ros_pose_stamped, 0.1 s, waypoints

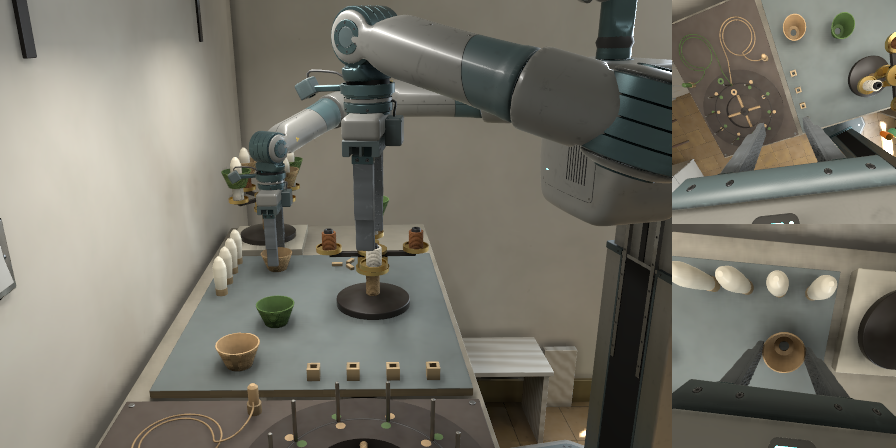R 699 -271 54, 0 0 -100, -26 -97 0, 74. L 594 299 295, 0 0 -100, -36 -93 0, 70. Base. Camera 760 1056 564, -15 -94 -31, -99 16 -3
right_pose: {position: {x: 0.6990, y: -0.2712, z: 0.0545}, orientation: {x: -0.991, y: 0.130, z: 0.002, w: 0.002}}
right_gripper: {position: 0.0739}
left_pose: {position: {x: 0.5945, y: 0.2987, z: 0.2947}, orientation: {x: 0.983, y: -0.185, z: -0.001, w: 0.001}}
left_gripper: {position: 0.0695}
base: {forward: 0.0000, left: 0.0000, turn_left: 0.000}

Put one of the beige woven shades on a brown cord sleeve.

right_pose: {position: {x: 0.6968, y: -0.2671, z: 0.0765}, orientation: {x: -0.991, y: 0.131, z: 0.000, w: 0.002}}
right_gripper: {position: 0.0717}
left_pose: {position: {x: 0.5946, y: 0.2995, z: 0.2947}, orientation: {x: 0.983, y: -0.181, z: 0.002, w: 0.001}}
base: {forward: -0.0003, left: 0.0000, turn_left: 0.000}
